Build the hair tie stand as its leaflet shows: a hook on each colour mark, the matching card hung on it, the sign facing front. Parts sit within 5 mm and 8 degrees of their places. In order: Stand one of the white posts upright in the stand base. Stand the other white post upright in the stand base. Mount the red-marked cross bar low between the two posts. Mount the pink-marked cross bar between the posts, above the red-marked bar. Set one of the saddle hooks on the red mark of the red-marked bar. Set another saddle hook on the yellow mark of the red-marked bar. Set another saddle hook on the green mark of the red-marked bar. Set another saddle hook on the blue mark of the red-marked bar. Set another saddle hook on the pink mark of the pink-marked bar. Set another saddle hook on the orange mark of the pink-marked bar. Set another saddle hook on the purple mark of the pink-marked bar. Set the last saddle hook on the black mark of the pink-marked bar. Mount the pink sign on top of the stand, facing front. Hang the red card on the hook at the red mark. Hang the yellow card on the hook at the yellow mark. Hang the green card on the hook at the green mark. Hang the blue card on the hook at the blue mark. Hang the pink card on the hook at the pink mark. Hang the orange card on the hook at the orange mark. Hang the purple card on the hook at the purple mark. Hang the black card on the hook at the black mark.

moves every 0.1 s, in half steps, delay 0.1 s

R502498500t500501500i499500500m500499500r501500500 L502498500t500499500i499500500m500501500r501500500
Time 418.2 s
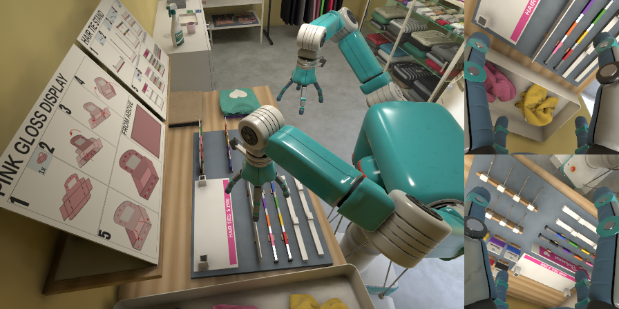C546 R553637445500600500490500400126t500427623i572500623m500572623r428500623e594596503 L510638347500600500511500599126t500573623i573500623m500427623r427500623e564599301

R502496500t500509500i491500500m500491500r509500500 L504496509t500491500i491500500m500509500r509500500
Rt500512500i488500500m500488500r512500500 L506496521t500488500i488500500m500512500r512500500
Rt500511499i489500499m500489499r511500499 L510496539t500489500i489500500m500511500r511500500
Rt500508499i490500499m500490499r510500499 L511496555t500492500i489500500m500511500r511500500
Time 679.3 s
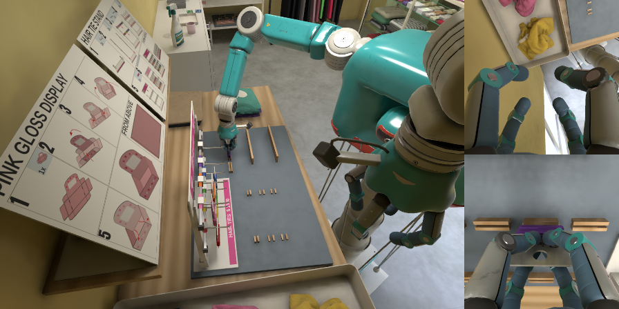C546 R489696447502600500436501423007t500490623i510500624m500510624r490500624e513589489 L543578294500600500444500583042t500528623i528500623m500472623r472500623e610550282

Rt500502499i496500498m500496498r504500498
Rt500506496i490500494m500490494r510500494
Rt500510493i485500490m500484490r516500490
Rt500511493i484500489m500484489r516500489
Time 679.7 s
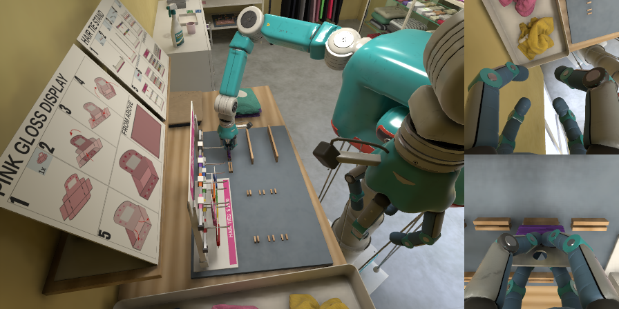C546 R489696447502600500436501423003t500492623i508500623m500508623r492500623e513589489 L543578294500600500444500583042t500528623i528500623m500472623r472500623e610550282

Rt500510494i485500490
hold
Ri486500491m500485491r515500491
hold
R500492502
R500480502
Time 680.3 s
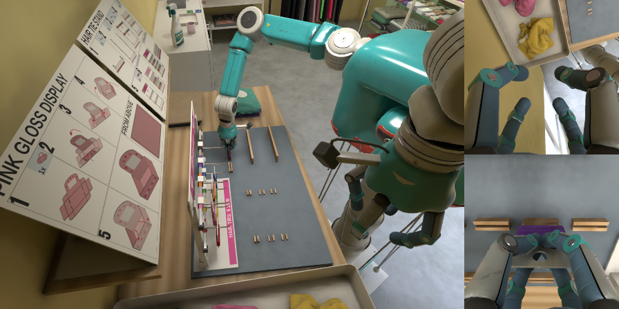C546 R489696447502600500436501423002t500493622i507500622m500507622r493500622e513589489 L543578294500600500444500583042t500528623i528500623m500472623r472500623e610550282

R500468500
R502460500
R502460502
R500468502
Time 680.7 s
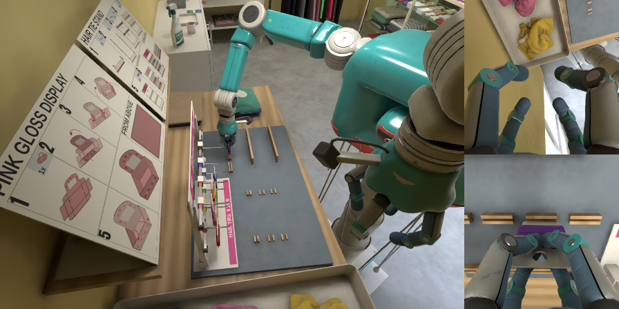C546 R489690447501600500437501423002t500493622i507500622m500507622r493500622e514586491 L543578294500600500444500583042t500528623i528500623m500472623r472500623e610550282

R500480502
R500490500
hold
R502496500
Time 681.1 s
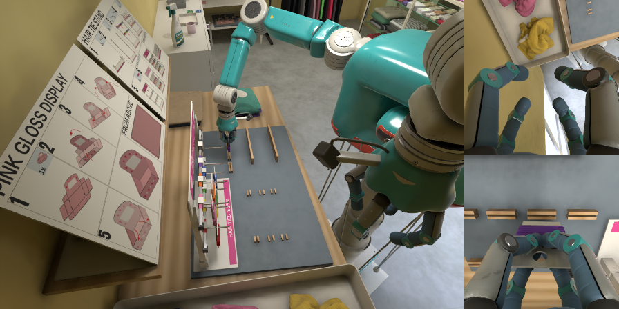C546 R489687447501600500437501423002t500493622i507500622m500507622r493500622e516583492 L543578294500600500444500583042t500528623i528500623m500472623r472500623e610550282

hold
R503492493
R506484478500500502500
R513472454499500506500
R519460435500500508500
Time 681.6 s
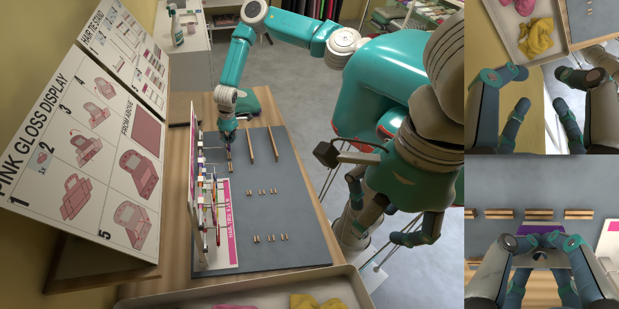C546 R489685445501600500436501423002t500493622i507500622m500507622r493500622e515583492 L543578294500600500444500583042t500528623i528500623m500472623r472500623e610550282

R521452422500500508500
R522450416500500508500
R521448414500500508500
R519448414500500508500e473490450
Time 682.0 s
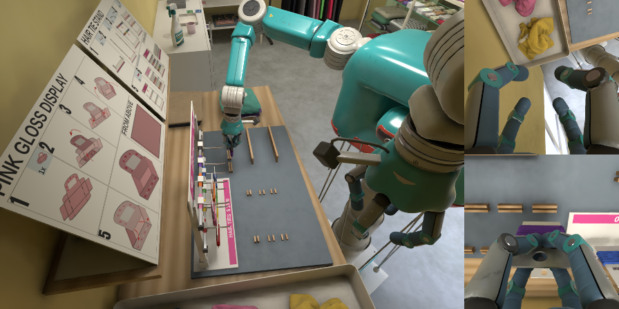C546 R493676429495600500437497423002t500493622i507500622m500507622r493500622e512582487 L543578294500600500444500583042t500528623i528500623m500472623r472500623e610550282

R519448414499500506500
R521448412501498506500
R519448412499498506500
R518448410499500506500
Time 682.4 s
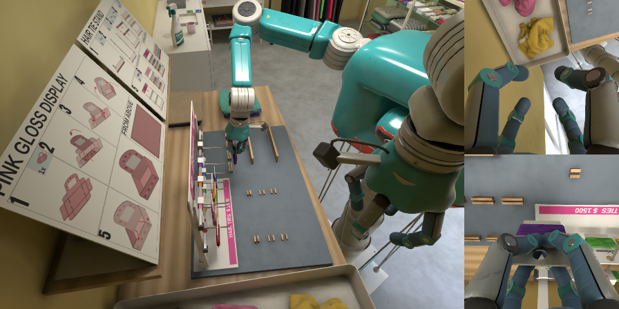C546 R497665410490599500438493422001t500493622i507500622m500507622r493500622e506580475 L543578294500600500444500583042t500528623i528500623m500472623r472500623e610550282

R516448411500500508500
R516448411500500508500
R506456421500500508500
R491466435500498512500e493486434
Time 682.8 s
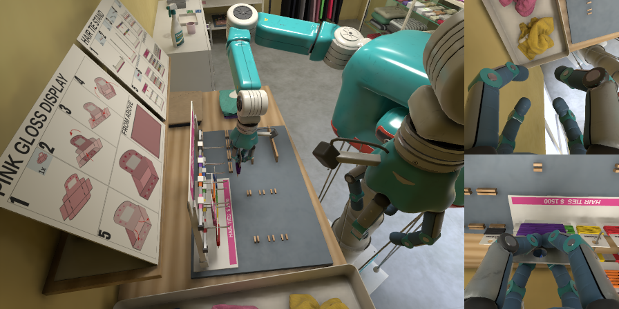C546 R500654391484599500438490422001t500493622i507500622m500507622r493500622e502578459 L543578294500600500444500583042t500528623i528500623m500472623r472500623e610550282

R477482456498498513500e497490454
R469496478498500511500
R474504495500500508500
R488500502499500504500
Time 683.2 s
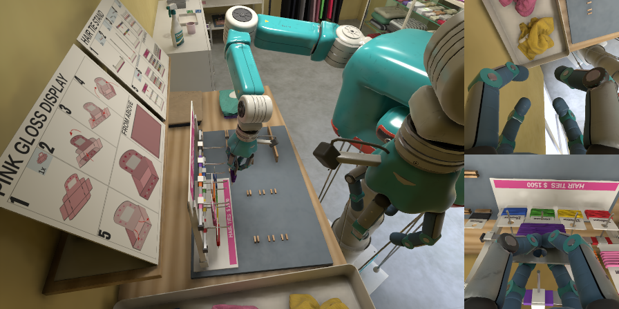C546 R496651380476597499440485422001t500493622i507500622m500507622r493500622e501576449 L543578294500600500444500583042t500528623i528500623m500472623r472500623e610550282

R498498502
hold
hold
hold
hold
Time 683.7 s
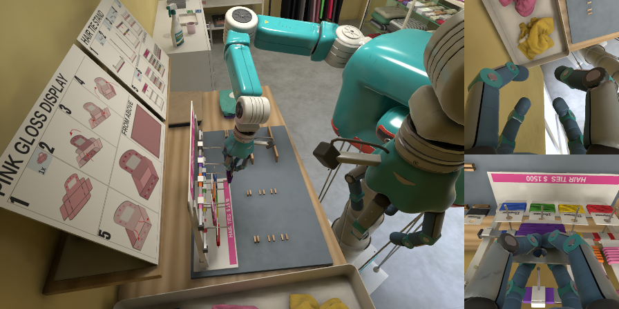C546 R494651380474597499440483422001t500493622i507500622m500507622r493500622e501577449 L543578294500600500444500583042t500528623i528500623m500472623r472500623e610550282

R503498504
hold
hold
hold
R490494500502502500500
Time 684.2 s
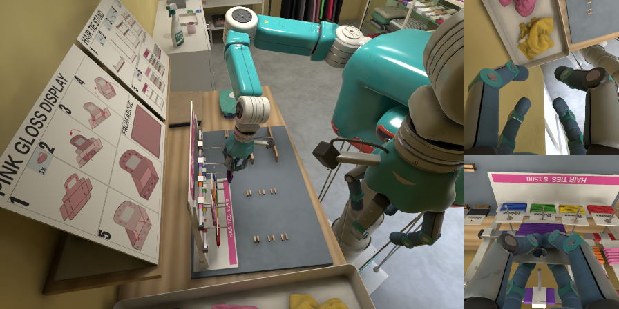C546 R494651381474597499440483422001t500493622i507500622m500507622r493500622e501577450 L543578294500600500444500583042t500528623i528500623m500472623r472500623e610550282

R477492499506502501500t500510494i487500492
R471492498
R471494498502500502500
R471498500501500504500
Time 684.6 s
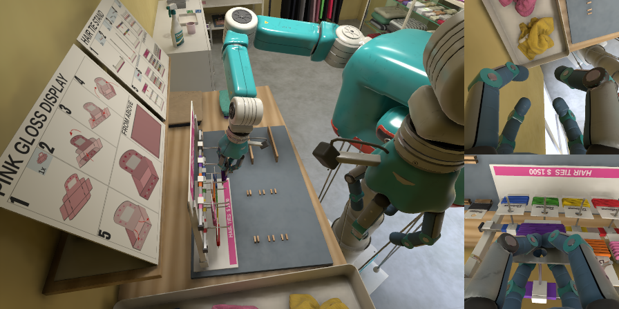C546 R489650380474597502439485422001t500493622i507500622m500507622r493500622e501577448 L543578294500600500444500583042t500528623i528500623m500472623r472500623e610550282

R471500498499500506500
R465498497500500508500
R463496497500500508500
R473498499499500506500
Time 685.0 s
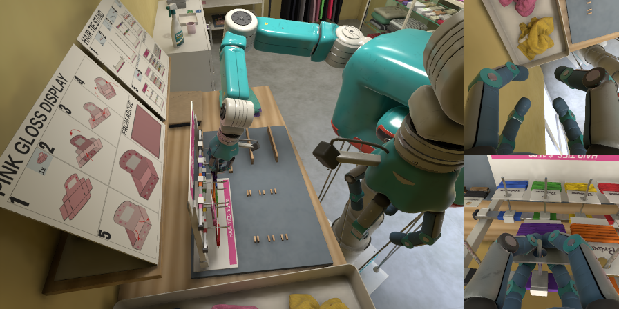C546 R481651379470595502440483422001t500493622i507500622m500507622r493500622e500578447 L543578294500600500444500583042t500528623i528500623m500472623r472500623e610550282

R486502501499500504500
hold
hold
hold
Rt500505497i493500497m500493496r508500496
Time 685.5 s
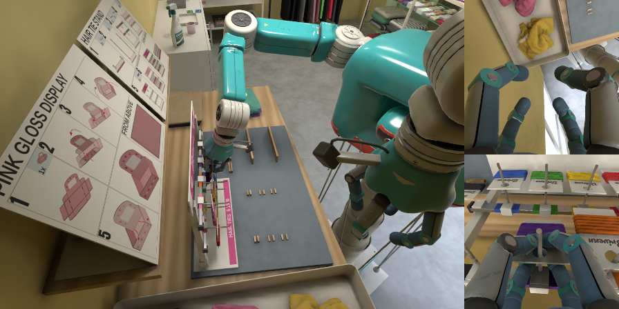C546 R478651379468595502440481422001t500493622i507500622m500507622r493500622e500578447 L543578294500600500444500583042t500528623i528500623m500472623r472500623e610550282

Rt500501500i499500500m500499500r501500500
Rt500498500i501500500m500501500r499500500
Rt500497500i503500500m500503500r497500500
Rt500496499i504500499m500504499r496500499
Rt500494500i507500500m500507500r493500500
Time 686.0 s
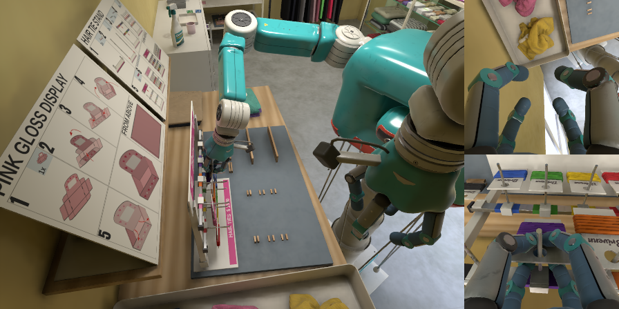C546 R478651379467595502440481422006t500490623i509500623m500509623r491500623e500578447 L543578294500600500444500583042t500528623i528500623m500472623r472500623e610550282

Rt500494500i508500500m500507500r493500500
Rt500496501i505500501m500505501
hold
hold
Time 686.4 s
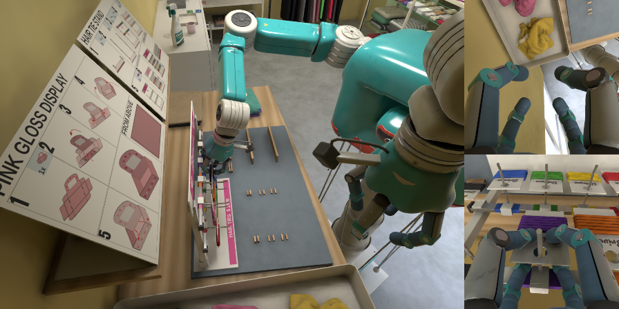C546 R478651379467595502440481422019t500484623i516500622m500516623r484500623e500578447 L543578294500600500444500583042t500528623i528500623m500472623r472500623e610550282

hold
hold
hold
R504484501t500497500i503500500m500503500r497500501
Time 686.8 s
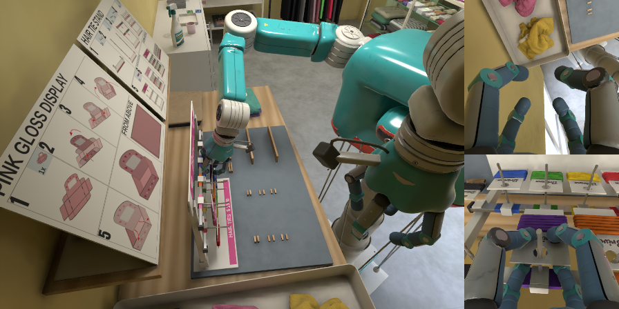C546 R478651379467595502440481422020t500483623i517500623m500517623r483500623e500578447 L543578294500600500444500583042t500528623i528500623m500472623r472500623e610550282

R506468501
R509454502
R511446506500500498500r499500500
R519442523499500496500
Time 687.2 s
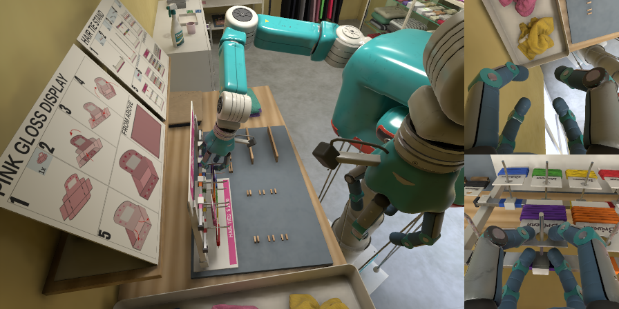C546 R479644379467595502440481422025t500481623i519500623m500519623r481500623e501576448 L543578294500600500444500583042t500528623i528500623m500472623r472500623e610550282

R528448545500500492500e512466549
R529474572500500488500
R526504589499502486500
R520526596499502486500
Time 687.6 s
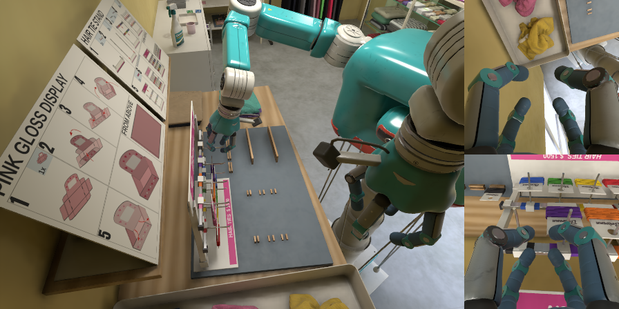C546 R485637391474597501439485422026t500480623i520500623m500520623r481500623e503570458 L543578294500600500444500583042t500528623i528500623m500472623r472500623e610550282

R509536596499500486500
R498544592500500488500
R489550586500500488500
R475558579500500488500
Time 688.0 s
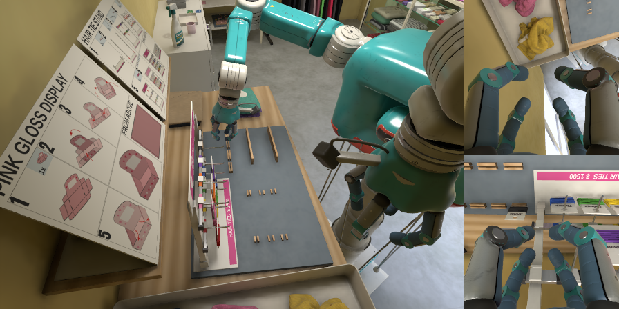C546 R486646411483599501438490423026t500480623i520500623m500520623r481500623e508572477 L543578294500600500444500583042t500528623i528500623m500472623r472500623e610550282

R463562569500500488500
R449564551500500490500
R438566535500502490500e487524484
R429566521500500490500
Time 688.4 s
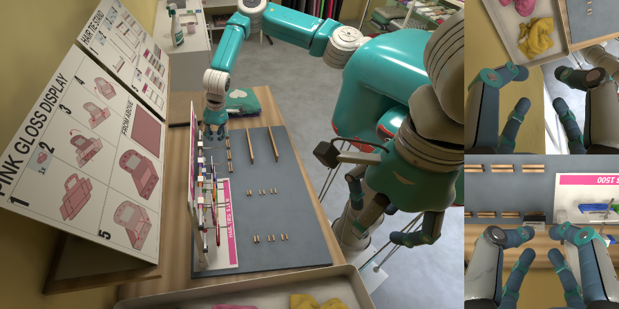C546 R477660424492600500437495423026t500480623i520500623m500520623r481500623e511577484 L543578294500600500444500583042t500528623i528500623m500472623r472500623e610550282

R427564513498500492500
R441568510498500492500
R456568507
R476556503500500498500
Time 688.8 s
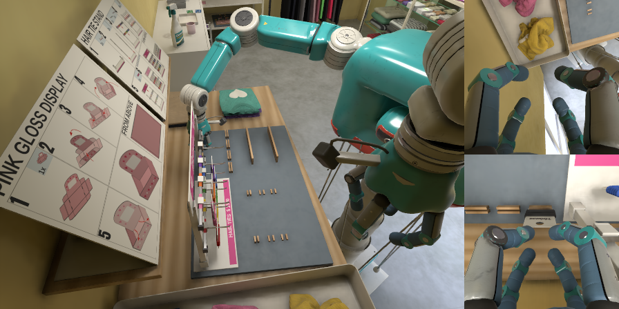C546 R462675427499600500436499423026t500480623i520500623m500520623r481500623e506586476 L543578294500600500444500583042t500528623i528500623m500472623r472500623e610550282

R492540502
R500518500
R502504502
hold
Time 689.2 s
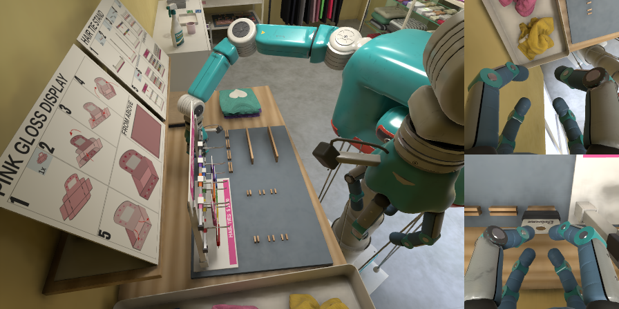C546 R460683427500600500436500423026t500480623i520500623m500520623r481500623e504592471 L543578294500600500444500583042t500528623i528500623m500472623r472500623e610550282

hold
R502512502r501500500
R502528502500500498500t500504499i494500498m500494498r506500498
R500542502t500502500i498500500m500498500r502500500
R500548500t500504499i494500498m500494498r506500498
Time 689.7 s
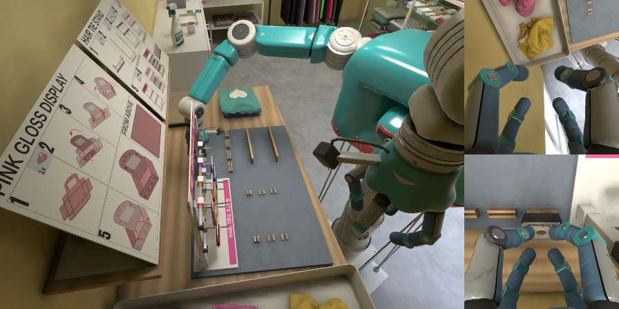C546 R460686427500600500436500423024t500481623i519500623m500519623r482500623e504594471 L543578294500600500444500583042t500528623i528500623m500472623r472500623e610550282

R502542502t500499501i501500501m500501501r498500501
R502528502r498500501
R502514502
hold
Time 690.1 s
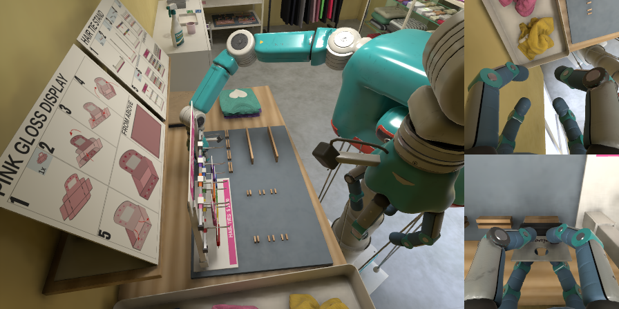C546 R460696427501600500436500423020t500483623i517500623m500516623r484500623e503600468 L543578294500600500444500583042t500528623i528500623m500472623r472500623e610550282

hold
hold
Rt500506500i495500500m500495500r505500500
hold
Rt500506500i495500500m500495500r506500500
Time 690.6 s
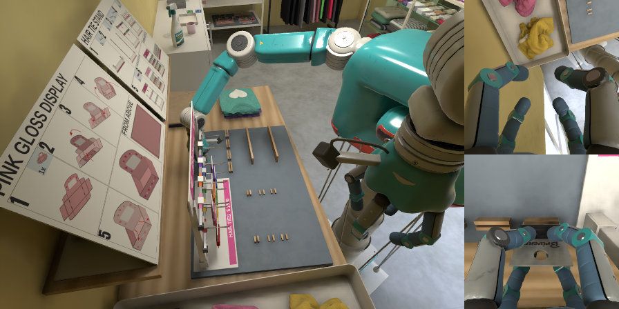C546 R460696427501600500436500423020t500483624i517500623m500517623r483500623e503601468 L543578294500600500444500583042t500528623i528500623m500472623r472500623e610550282

Rt500506500i494500500m500494500r506500500
Rt500506500i494500500m500494500r506500500
Rt500506500i494500500m500494500r506500500
Rt500501499i494500499m500494499r502500499
